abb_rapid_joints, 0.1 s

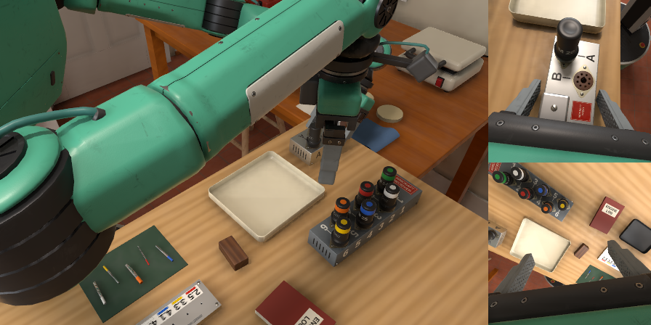R joints 101 25 -89 78 -81 97 -126, 671 -115 271, 0 0 -100, 0 -100 0, 110. L joints 69 23 -65 43 99 -103 -113, 699 208 34, -43 -44 -79, -73 69 1, 84. Torso joints 599. Camera 621 -558 650, -11 72 -69, 99 14 -1
T_ROB_R: MoveAbsJ [101.3,24.9,-89.2,78.4,-81.2,97.4,-125.9], vmax, fine, tool0;
T_ROB_R: g_MoveTo 110.0;
T_ROB_L: MoveAbsJ [69.2,22.8,-65.3,43.0,99.3,-103.3,-113.5], vmax, fine, tool0;
T_ROB_L: g_MoveTo 84.0;
Set_torso [599.1];

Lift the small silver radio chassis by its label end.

T_ROB_L: MoveAbsJ [68.6,22.2,-66.1,41.5,99.1,-102.3,-114.8], vmax, fine, tool0;
